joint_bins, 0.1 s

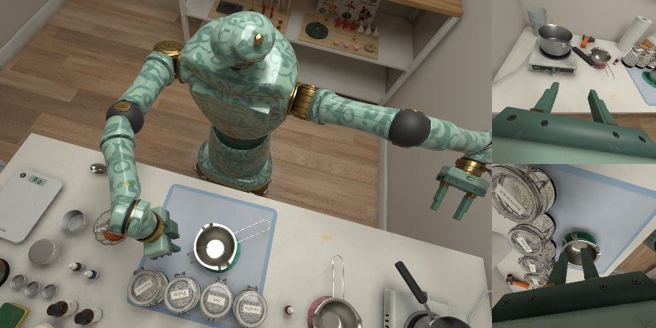R joints 124 0 -92 40 -100 107 66, 683 12 170, -1 30 -95, -86 -50 -14, 26. L joints 161 43 84 79 47 131 -172, 353 716 222, 85 -9 -52, -11 -99 0, 56. Torso joints 123. Base. Camera 757 172 913, -44 -6 -89, -31 95 9

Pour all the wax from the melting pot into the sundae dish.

134 122 125 114 129 138 117 59 128 128 128 128 128 128 128 130 128 128 128 128
